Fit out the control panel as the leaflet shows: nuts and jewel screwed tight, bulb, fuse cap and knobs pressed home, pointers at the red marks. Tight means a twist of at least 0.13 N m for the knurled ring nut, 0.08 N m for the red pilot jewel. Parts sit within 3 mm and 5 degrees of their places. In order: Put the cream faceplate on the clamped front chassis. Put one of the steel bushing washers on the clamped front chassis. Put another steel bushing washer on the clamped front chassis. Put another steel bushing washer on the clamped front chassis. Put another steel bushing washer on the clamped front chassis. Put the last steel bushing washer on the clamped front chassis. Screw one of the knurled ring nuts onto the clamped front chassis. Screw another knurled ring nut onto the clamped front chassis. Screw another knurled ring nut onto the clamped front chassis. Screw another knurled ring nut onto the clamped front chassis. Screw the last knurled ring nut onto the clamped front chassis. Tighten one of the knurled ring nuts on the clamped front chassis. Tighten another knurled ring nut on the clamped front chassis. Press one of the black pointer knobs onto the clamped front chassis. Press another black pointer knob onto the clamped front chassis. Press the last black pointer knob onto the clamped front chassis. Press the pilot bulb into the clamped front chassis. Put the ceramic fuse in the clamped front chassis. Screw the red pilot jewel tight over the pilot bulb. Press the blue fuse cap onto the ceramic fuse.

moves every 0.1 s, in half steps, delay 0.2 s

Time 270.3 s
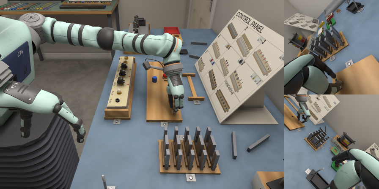C536 R462568311499600500600501499080t513490603i518589604m503590605e370518281 L527610378500600500468500595005t513473604i513448605m505463562e465574447

L497498503t500497500i501504500
L497498503t500496500i500505500
hold
Lt500499499i500502499
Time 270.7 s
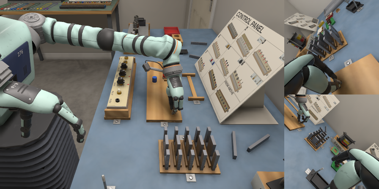C536 R462568311500600500600500499080t513490603i518589604m503590605e370518281 L527611378500600500468500595000t512470604i514452605m505463562e465575447

Lm500500499
L498496501m500500498
L498494501
Li500501500
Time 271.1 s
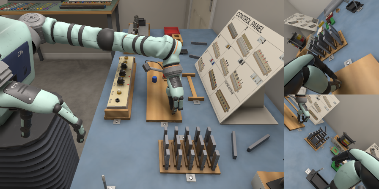C536 R462568311499600500600501499080t513490603i518589604m503590605e370518281 L527611378500600500468500595000t512470604i514453605m505463562e465575447

hold
Lm500500499
hold
hold
